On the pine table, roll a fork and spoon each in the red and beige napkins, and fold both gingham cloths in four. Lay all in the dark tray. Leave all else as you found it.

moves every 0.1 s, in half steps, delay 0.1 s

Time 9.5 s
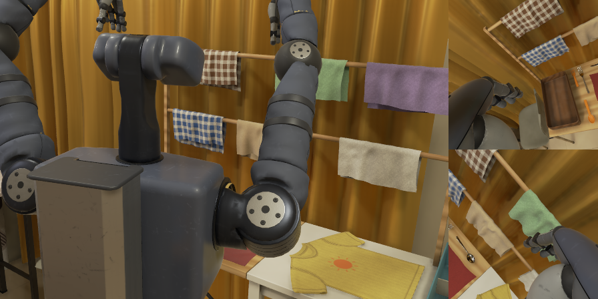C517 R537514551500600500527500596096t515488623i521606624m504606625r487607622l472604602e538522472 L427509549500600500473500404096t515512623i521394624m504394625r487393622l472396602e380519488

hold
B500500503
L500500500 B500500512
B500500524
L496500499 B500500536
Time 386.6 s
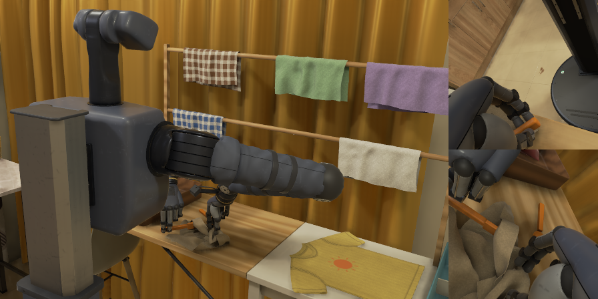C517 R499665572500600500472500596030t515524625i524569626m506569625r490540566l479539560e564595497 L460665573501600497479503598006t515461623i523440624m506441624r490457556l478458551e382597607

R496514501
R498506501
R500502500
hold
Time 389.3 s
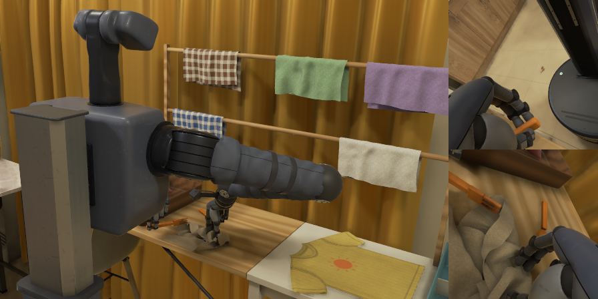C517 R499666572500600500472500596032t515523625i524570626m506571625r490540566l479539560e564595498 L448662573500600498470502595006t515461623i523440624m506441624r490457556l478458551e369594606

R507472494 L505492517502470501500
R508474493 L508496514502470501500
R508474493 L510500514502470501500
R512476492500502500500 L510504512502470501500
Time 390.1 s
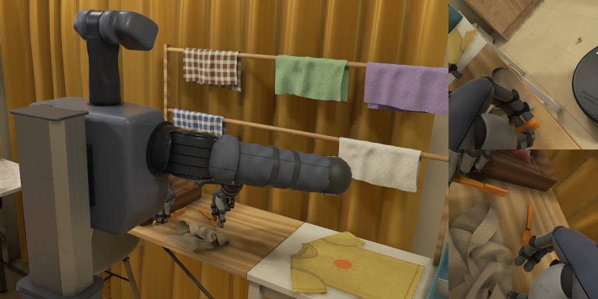C517 R503654569500600500473500596032t515523625i524570626m506571625r490540566l479539560e567588491 L452662580498600502430497572006t515461623i523440624m506441624r490457556l478458551e363591605

R514480492 L506510507501478502500
R514482490500504500500 L506514505501482502500
R515482489498504501500 L506516505502486501500
R515480489498506501500 L505520503502488501500
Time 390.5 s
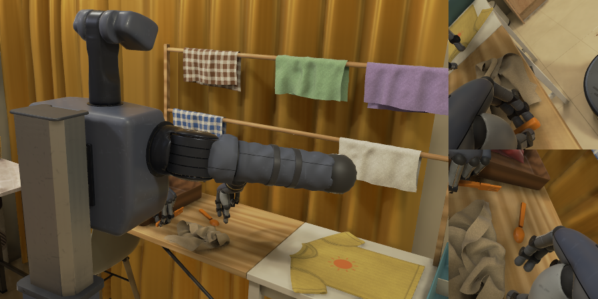C517 R506650567500600500476500597032t515523625i524570626m506571625r490540566l479539560e568585487 L454664582497600502419496558006t515461623i523440624m506441624r490457556l478458551e362592605

R514482490500506500500 L504524501501488502500
R510488493500504500500 L502522501500490500500
R509490495 L503514503502494499500
R504494499500502500500 L501508502
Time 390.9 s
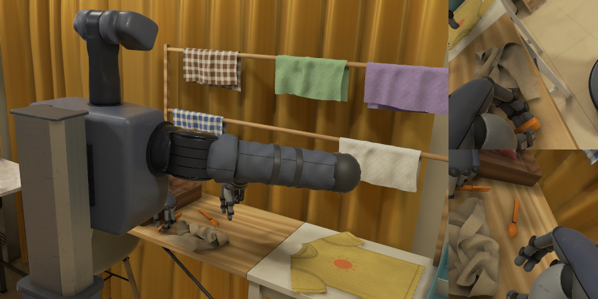C517 R510646565500600500480500598032t515523625i524570626m506571625r490540566l479539560e569583483 L455669582496600502414495551006t515461623i523440624m506441624r490457556l478458551e363594604

hold
hold
hold
Lt501494498i500503499m500503499
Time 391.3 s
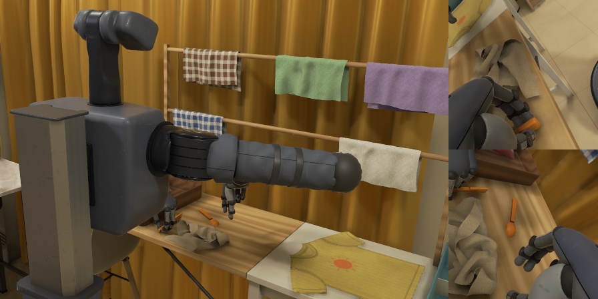C517 R510645565500600500481500598032t515523625i524570626m506571625r490540566l479539560e569582482 L455669582496600503413495550006t515461623i523440624m506441624r490457556l478458551e363594604

Lt500501500i500501500m500501500
Lt500502500i500498500m500498500
Lt500502500i500497500m500497500
Lt500503500i500495500m500495500
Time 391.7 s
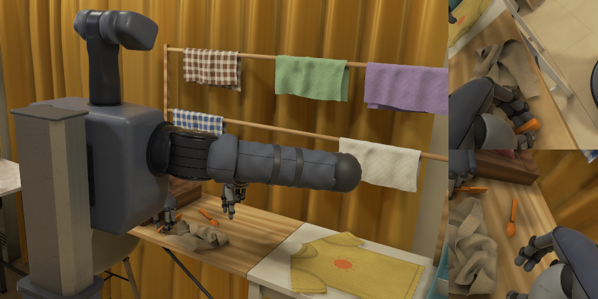C517 R510646565500600500481500598032t515523625i524570626m506571625r490540566l479539560e569582482 L455669582496600503413495550008t515463623i523440624m506440624r490457556l478458551e363594604

Lt500507500i500494500m500495500r500501502l500501501
Lt500508501i500497501m500495501r501503503l500500503
Lt500507501i500498501r500501505l501502505
Lt500505501r500501503l500501503
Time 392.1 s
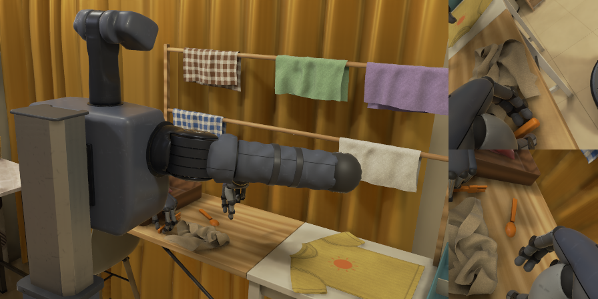C517 R510646565500600500481500598032t515523625i524570626m506571625r490540566l479539560e569582482 L455670582496600503413495550020t515469623i523434625m506435624r490458557l478459552e363594604

Li500499500r500499505l501503504
Lr500501505
Ll501501503
Lr500500502
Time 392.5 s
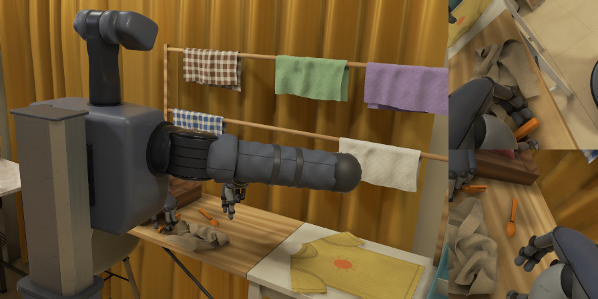C517 R510646565500600500481500598032t515523625i524570626m506571625r490540566l479539560e569582482 L455670582496600503413495550026t515473624i523433625m506433625r490459563l479462557e363594604

Lr500500501
L500496500t500502500i500498500m501498500r500500501l500499501
L500490500
L500482500500498500500
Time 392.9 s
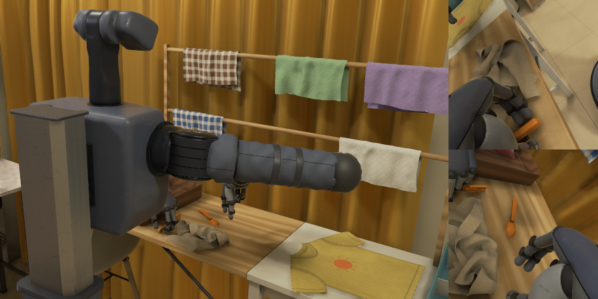C517 R510646565500600500481500598032t515523625i524570626m506571625r490540566l479539560e569582482 L455669582496600503413495550028t515474624i523432625m506432625r490460566l479461559e363594604

L500474500500496500500m500499500e497482503
L502468499500496500500
L502466499500496500500
L502464501498492501500t500501500i500499500m500499500
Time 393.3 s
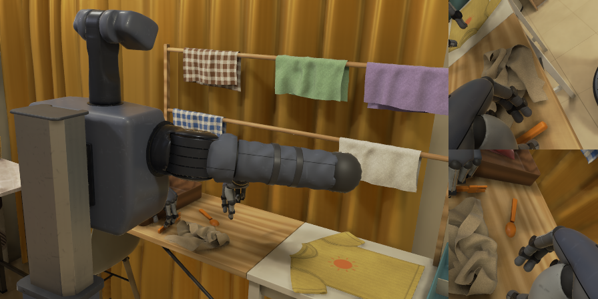C517 R510646565500600500481500598032t515523625i524570626m506571625r490540566l479539560e569582482 L455663582496600503412495547030t515475624i523431625m507431625r490460566l479461560e362591605

L506462505498486499500
L510460505499480496500
L512458505498476494500
L512464505498476494500
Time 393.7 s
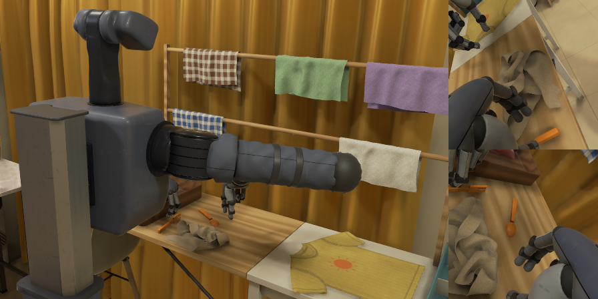C517 R510646565500600500481500598032t515523625i524570626m506571625r490540566l479539560e569582482 L457654583497600501407497536032t515476624i523430625m507430625r490460566l479461560e360588605

L510474505499480496500
L505484503499486498500
L502494501
hold
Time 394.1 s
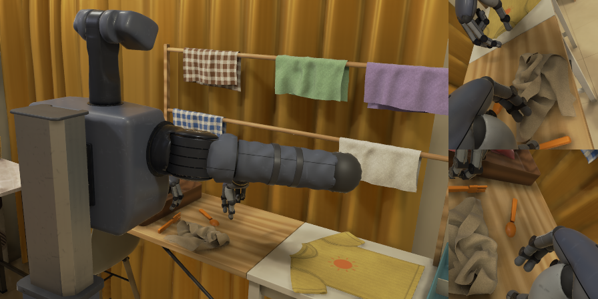C517 R510646565500600500481500598032t515523625i524570626m506571625r490540566l479539560e569582482 L458649584500600500403500523032t515476624i523430625m507430625r490460566l479461560e358587604

hold
hold
R503500497 L502500501500496500500t500502500i500499500m500499500
R505500496 L505502503500490500500
R508500493 L508504506500484500500
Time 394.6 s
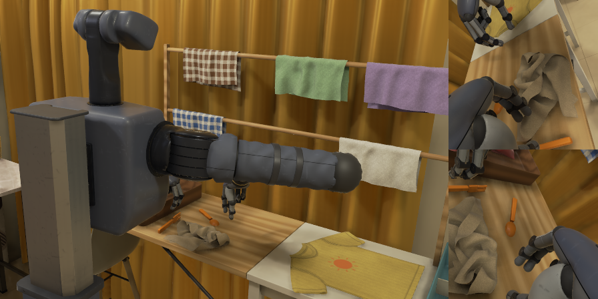C517 R511646564500600500481500598032t515523625i524570626m506571625r490540566l479539560e569582482 L459649584500600500402500521033t515477624i523429625m507429625r490460566l479461560e359587604

R512500492 L511506507500476500500
R515500489 L516510510500470500500e513510502
R517500488 L518510511500466500500
R519500488 L518510511500464500500
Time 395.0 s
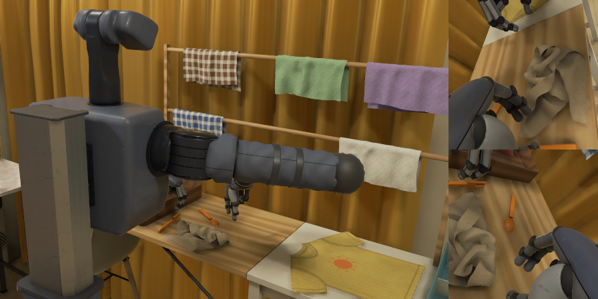C517 R513646562500600500481500598032t515523625i524570626m506571625r490540566l479539560e569582478 L462651586500600500400500502034t515478624i523429625m507429625r490460566l479461560e360589605

R519500486 L518512511502462499500
R519498486 L518512511502462499500
R519500488 L516512510500466500500
R519500488 L516512510500466500500
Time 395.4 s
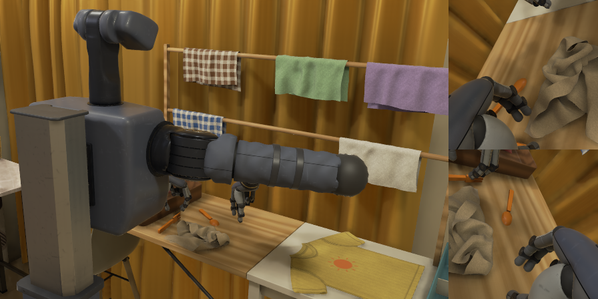C517 R518645559500600500481500598032t515523625i524570626m506571625r490540566l479539560e569581473 L466654589500600500404500474034t515478624i523429625m507429625r490460566l479461560e364595604

R519500488 L517514509502466499500
R519500486 L517516507502466499500
R519500486 L517518507500466500500
R519500486 L517520507500466500500e535524498
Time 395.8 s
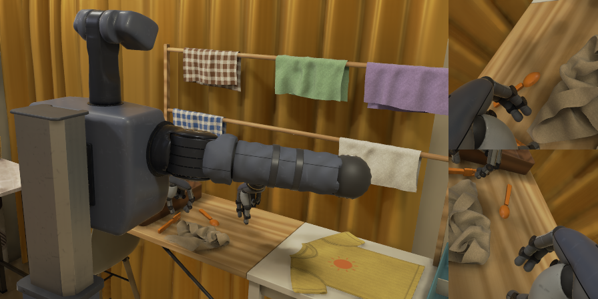C517 R522646557500600500481500598032t515523625i524570626m506571625r490540566l479539560e569580467 L469657591500600500414500449034t515478624i523429625m507429625r490460566l479461560e370601604

R521500487 L514522506500470500500
R517500488 L511524503500476500500
R515500489 L507524502501482502500
R514500490 L502528501501488502500
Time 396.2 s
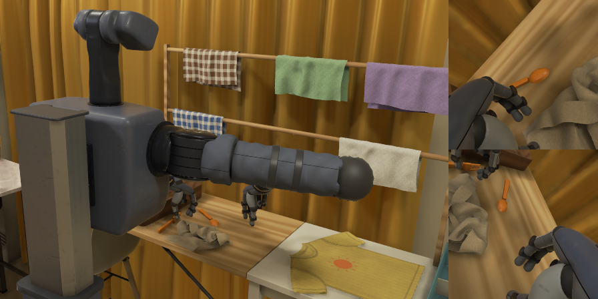C517 R526646554500600500481500598032t515523625i524570626m506571625r490540566l479539560e568579462 L473662592500600499427500432034t515478624i523429625m507429625r490460566l479461560e377607603

R512500492 L500532500502492499500
R508500493 L500532500
R507500496 L500526500500498500500
R503500497 L500514500500498500500
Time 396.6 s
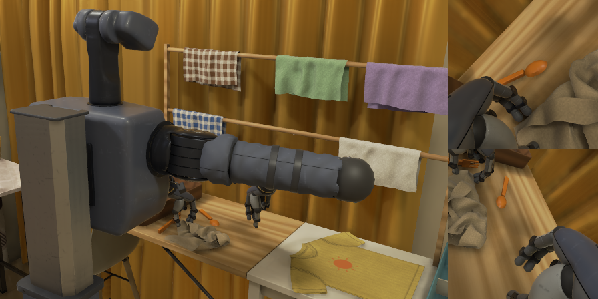C517 R529646552500600500481500598032t515523625i524570626m506571625r490540566l479539560e567578459 L473669592500600500430500428034t515478624i523429625m507429625r490460566l479461560e379611601

hold
hold
Lt500497500i500503500m500503500
Lt501493499m500503499r500500499
Lt502485497i500507499m499507498r500500497l500500497
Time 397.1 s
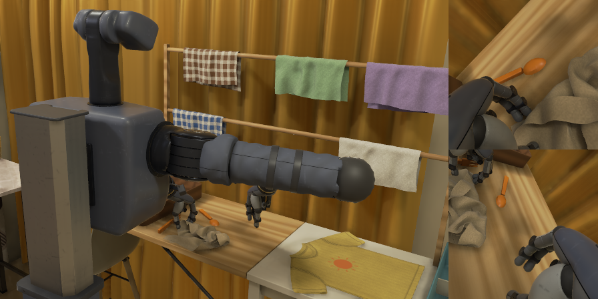C517 R529646552500600500481500598032t515523625i524570626m506571625r490540566l479539560e567578458 L473670592500600500431500428032t515477624i523430625m507430625r490460566l479461560e379612600

Lt502479495i499510498m499510497l501500497
Lr500500497
Lt501489496i499507498m500507498r500500497l501499498
Lt498511505i501498502m501498503r500500503l500500503
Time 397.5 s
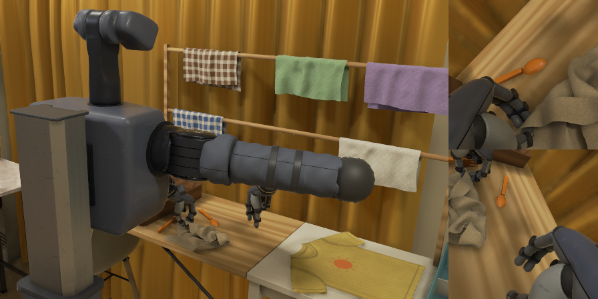C517 R529646552500600500481500598032t515523625i524570626m506571625r490540566l479539560e567578458 L473670592500600500431500428002t517457619i523440623m506440622r490460563l479461557e379612600

Lt499511504i501496501m501497502r500500503
Lt500501501i500501500m500501500r500500501l500500501
Lt501485495i499508498m499508497r500500497l500500497
Ll501500497
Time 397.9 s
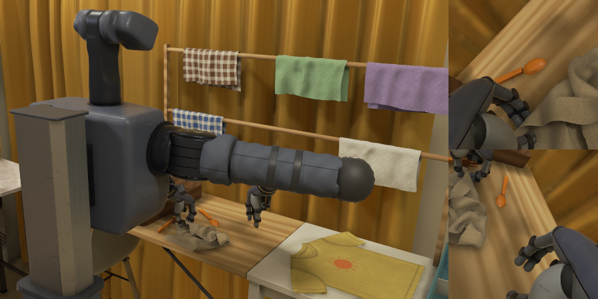C517 R529646552500600500481500598032t515523625i524570626m506571625r490540566l479539560e567578458 L473670592500600500431500428008t516463622i523439624m506440623r490460564l479460558e379612600

Lt501489496i499506498r500500497l501500498
Lt501490496i499506498m500505498r500500497l501499498
Lm500506498l500500498
Lr500500497l500500498
Lt501489496i500507498r500499497l500500498
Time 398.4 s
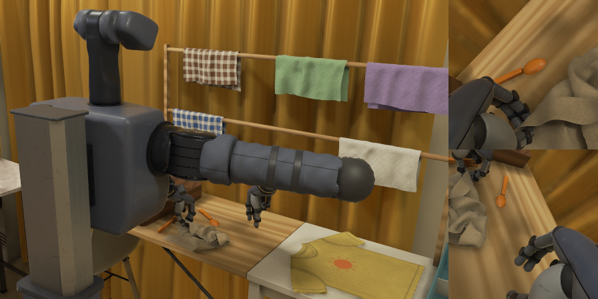C517 R529646552500600500481500598032t515523625i524570626m506571625r490540566l479539560e567578458 L473670592500600500431500428000t516457621i522442624m506443623r490460560l479460554e379612600

Lm500506498l500499498
Li499508498l500499498
Lt501488495m500507497r499499499
Lt501487495l500499499
Li499508497m500507497r499499499
Lr500499499
Li499509497m499508497r500498499
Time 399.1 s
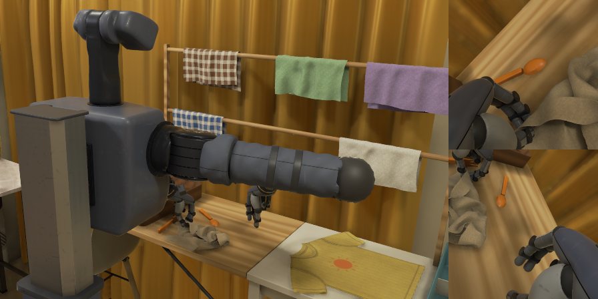C517 R529646552500600500481500598032t515523625i524570626m506571625r490540566l479539560e567578458 L473670592500600500431500428000t517457622i523443625m507444624r490458556l478458551e379612600

Lt501486494
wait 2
L500492500
L502480499
L502470499
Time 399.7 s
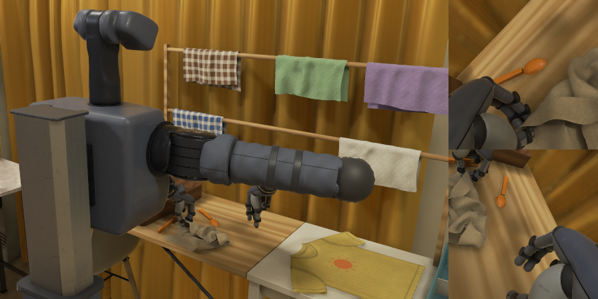C517 R529646552500600500481500598032t515523625i524570626m506571625r490540566l479539560e567578458 L473669592500600500431500428000t517458622i523443625m506444624r490457556l478458551e379612600

L504462499e507480510
L506456498e510476512
L510450497501502498500e512478511
Re501494504 L511446497503504497500
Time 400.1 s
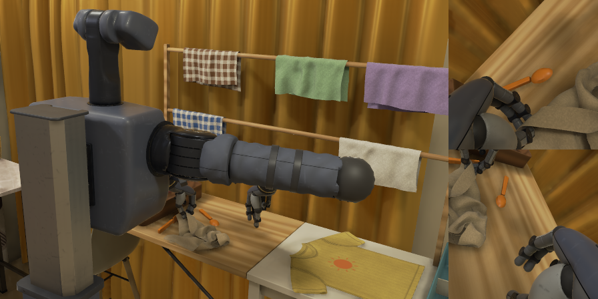C517 R529646552500600500481500598032t515523625i524570626m506571625r490540566l479539560e567578458 L474661592500600500431500428000t517458622i523443625m506444624r490457556l478458551e380608602

L513446496505504496500
L510456497503502497500
L505470496501502498500
L504484499
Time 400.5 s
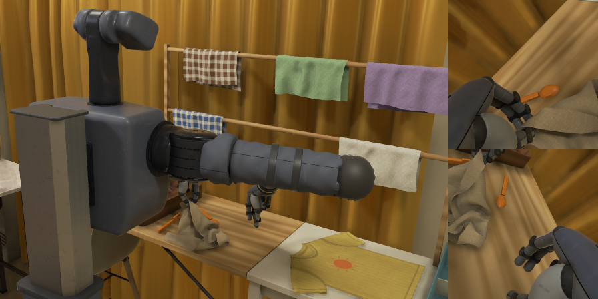C517 R529646552500600500481500598032t515523625i524570626m506571625r490540566l479539560e567577458 L476650591503600503429504430000t517458622i523443625m506444624r490457556l478458551e382604604

hold
hold
hold
hold
